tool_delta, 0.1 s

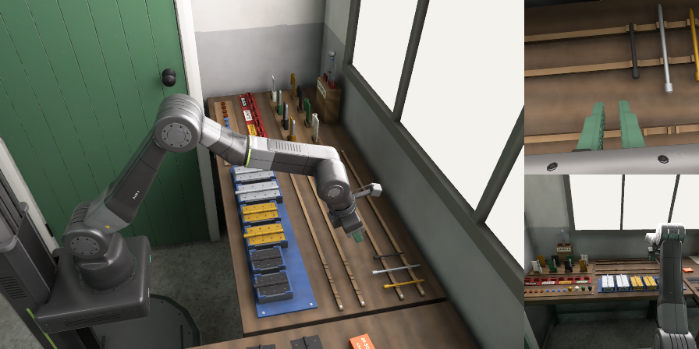R 240 811 713, 40 91 8, 18 0 -98, 15. Base. Camera 881, -1 64 77, 100 2 0

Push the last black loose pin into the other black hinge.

R529531521500504500500 B500500500
